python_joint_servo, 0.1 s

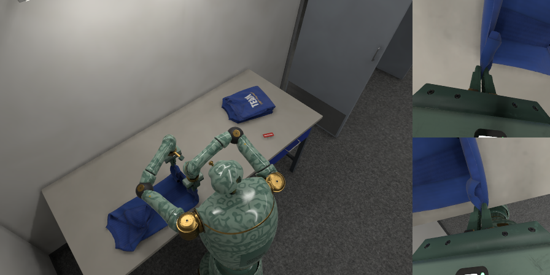R joints 129 -7 -98 101 140 -89 120, 346 101 951, 0 0 -100, 17 -99 0, 5. L joints 97 27 -69 88 137 -139 -58, 561 139 949, -1 1 -100, -17 98 1, 5. Torso joints 217. Base. Camera -375 364 2342, 57 -28 -77, -47 -88 -3
right.servo_j([2.258, -0.117, -1.716, 1.770, 2.446, -1.561, 2.087])
right.gripper.move(0.005)
left.servo_j([1.702, 0.473, -1.209, 1.538, 2.383, -2.418, -1.014])
left.gripper.move(0.005)
torso.move(0.217)
base.move(0.000, 0.000, 0.000)

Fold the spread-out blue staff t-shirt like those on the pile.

right.servo_j([2.258, -0.119, -1.717, 1.767, 2.449, -1.563, 2.086])
right.gripper.move(0.000)
left.servo_j([1.697, 0.479, -1.201, 1.543, 2.378, -2.414, -1.019])
left.gripper.move(0.000)
base.move(-0.005, 0.028, 0.000)
